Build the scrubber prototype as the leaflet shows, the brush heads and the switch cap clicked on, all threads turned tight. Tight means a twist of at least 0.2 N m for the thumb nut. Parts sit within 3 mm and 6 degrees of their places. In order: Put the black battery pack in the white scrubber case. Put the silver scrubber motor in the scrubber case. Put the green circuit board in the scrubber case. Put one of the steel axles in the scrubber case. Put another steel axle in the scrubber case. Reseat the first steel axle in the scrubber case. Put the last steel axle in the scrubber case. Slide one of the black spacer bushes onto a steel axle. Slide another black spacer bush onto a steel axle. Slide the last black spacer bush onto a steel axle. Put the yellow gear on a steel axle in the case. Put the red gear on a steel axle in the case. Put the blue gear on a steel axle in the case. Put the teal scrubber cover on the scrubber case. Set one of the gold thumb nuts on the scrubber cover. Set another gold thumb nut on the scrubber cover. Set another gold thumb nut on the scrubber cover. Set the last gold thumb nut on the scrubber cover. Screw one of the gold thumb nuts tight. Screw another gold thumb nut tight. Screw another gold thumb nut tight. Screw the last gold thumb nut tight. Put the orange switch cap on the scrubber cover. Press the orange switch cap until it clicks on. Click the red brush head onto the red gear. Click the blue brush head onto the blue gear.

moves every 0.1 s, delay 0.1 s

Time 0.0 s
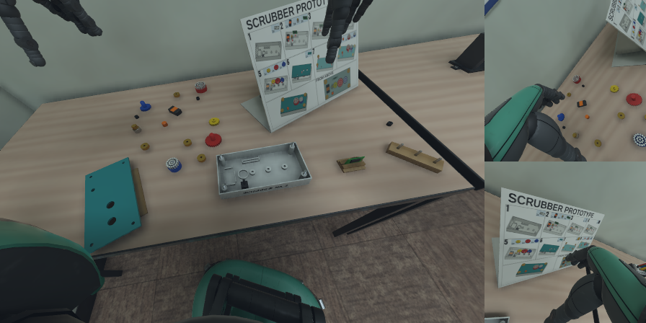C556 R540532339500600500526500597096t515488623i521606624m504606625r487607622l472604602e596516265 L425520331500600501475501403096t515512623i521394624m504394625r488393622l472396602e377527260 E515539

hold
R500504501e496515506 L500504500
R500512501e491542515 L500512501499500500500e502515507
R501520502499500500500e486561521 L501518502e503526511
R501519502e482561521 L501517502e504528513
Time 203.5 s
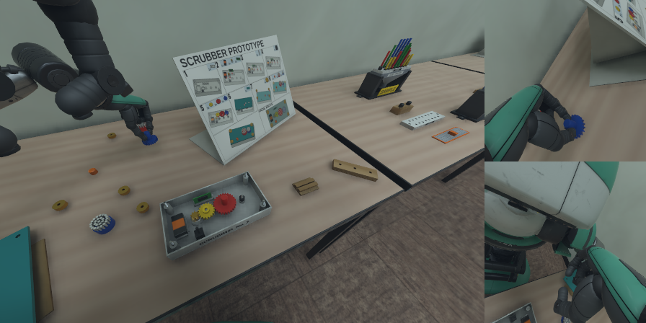C546 R474512268500600500458500409010t518529606i517565608m506543574r490540566l478539560e558493279 L433567346500600500482500402005t515470624i516444626m507455563r490457556l478458551e382535252 E500526

hold
hold
B499500501
B493498509
L500499499 B481494523
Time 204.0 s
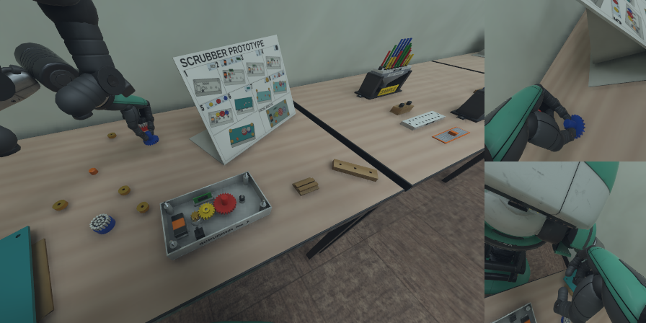C546 R474512268500600499458500409010t518529606i517565608m506543574r490540566l478539560e558493279 L434567346500600500481500402005t515470624i516444626m507455563r490457556l478458551e383535252 E500526

B467488540
B455484554
B446480564
B442479569
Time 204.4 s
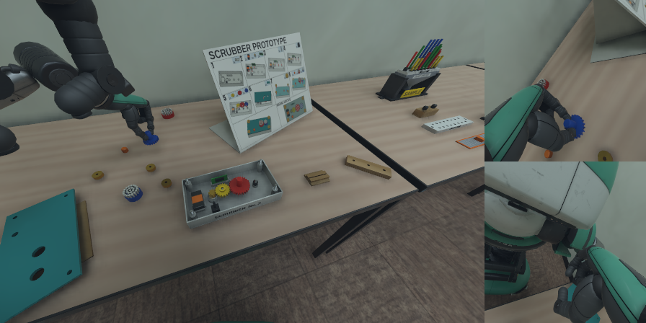C546 R474512268500600499458500409010t518529606i517565608m506543574r490540566l478539560e559493280 L434567345500600500482500402005t515470624i516444626m507455563r490457556l478458551e383535258 E500526

B442478570
B446480567
B453482559
B463486547
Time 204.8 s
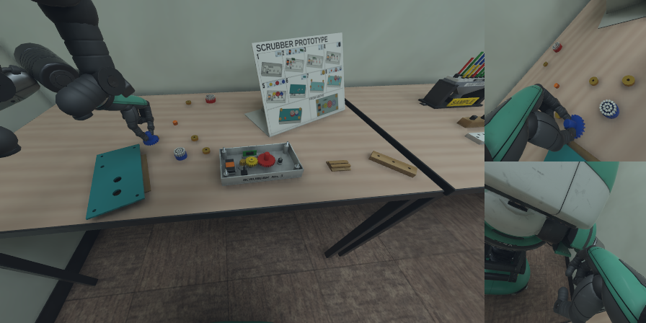C546 R474512268500600500458500409010t518529606i517565608m506543574r490540566l478539560e559494281 L434567346500600500482500402005t515470624i516444626m507455563r490457556l478458551e383535258 E500526

B475491531
B488497514
hold
L500502503
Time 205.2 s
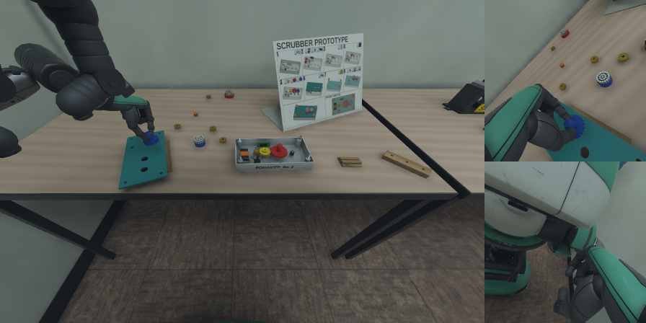C546 R474512268500600500458500409010t518529606i517565608m506543574r490540566l478539560e558494280 L434567346500600501481501402005t515470624i516444626m507455563r490457556l478458551e382536253 E500526

hold
hold
hold
hold
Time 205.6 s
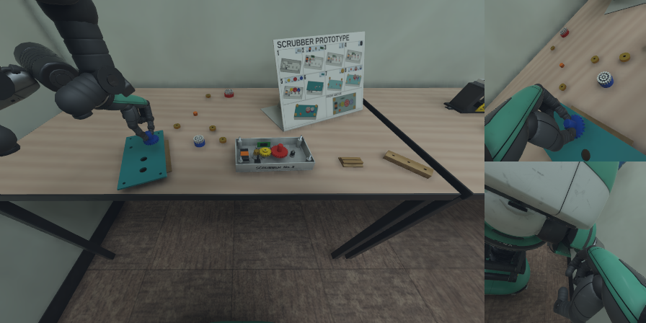C546 R474512268500600500458500409010t518529606i517565608m506543574r490540566l478539560e558493279 L434567346500600500482500402005t515470624i516444626m507455563r490457556l478458551e382535252 E500526

hold
hold
hold
hold
L515496499
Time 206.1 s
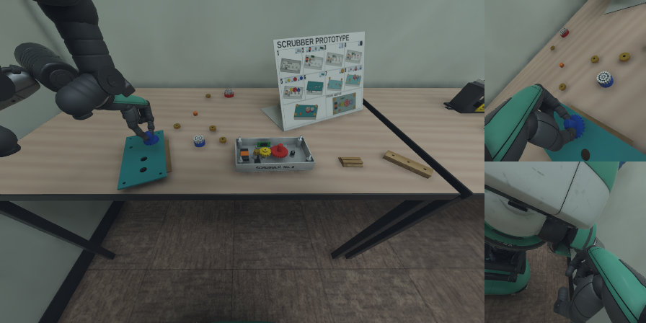C546 R474512268500600500458500409010t518529606i517565608m506543574r490540566l478539560e558493279 L434567345500600500482500402005t515470624i516444626m507455563r490457556l478458551e382535252 E500526

L532493499500499500500
L551494499
L562498499500499500500
L568501499500498500500e531501536
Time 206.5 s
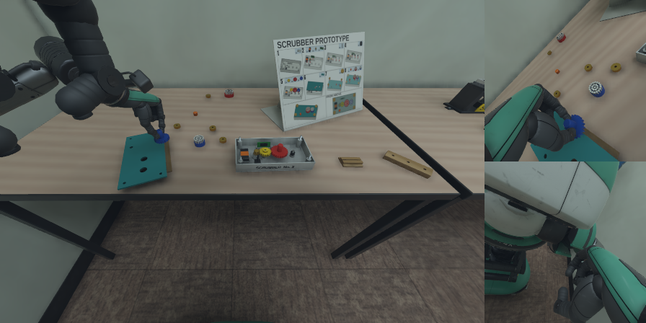C546 R474512268500600500458500409010t518529606i517565608m506543574r490540566l478539560e558493279 L446565345500600500482500402005t515470624i516444626m507455563r490457556l478458551e387536258 E500526

L568501499e536499537
L568500499500499500500e540499536
L568501498500498500500e545500534
L569500498e549499531
